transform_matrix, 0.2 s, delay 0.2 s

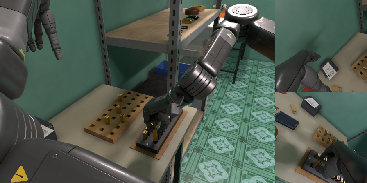R 434 -26 853, 2 -1 -100, 98 20 2, 2, tips 15 34 124, 17 57 125, 7 45 63, -10 42 56, -22 41 51. L 620 161 1133, 0 0 -100, -100 0 0, 96, tips 15 12 123, 21 -106 124, 4 -106 125, -13 -107 122, -28 -104 102. Base. Camera 139 345 1283, 60 -61 -51, -73 -68 -5
right matrix: -0.198 0.980 0.021 0.434 0.980 0.198 -0.005 -0.026 -0.010 0.020 -1.000 0.853; gripper: 0.002; thumb: 0.015 0.034 0.124; index: 0.017 0.057 0.125; middle: 0.007 0.045 0.063; ring: -0.010 0.042 0.056; little: -0.022 0.041 0.051
left matrix: 0.000 -1.000 -0.002 0.620 -1.000 0.000 0.000 0.161 0.000 0.002 -1.000 1.133; gripper: 0.096; thumb: 0.015 0.012 0.123; index: 0.021 -0.106 0.124; middle: 0.004 -0.106 0.125; ring: -0.013 -0.107 0.122; little: -0.028 -0.104 0.102
base: 0.000 0.000 0.000

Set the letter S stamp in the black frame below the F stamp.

right matrix: -0.163 0.987 0.000 0.435 0.986 0.163 -0.016 -0.025 -0.015 -0.002 -1.000 0.843; gripper: 0.000; thumb: 0.016 0.044 0.121; index: 0.018 0.048 0.121; ring: -0.011 0.042 0.057; little: -0.021 0.041 0.052
left matrix: 0.000 -1.000 -0.002 0.620 -1.000 0.000 0.002 0.162 -0.002 0.002 -1.000 1.133
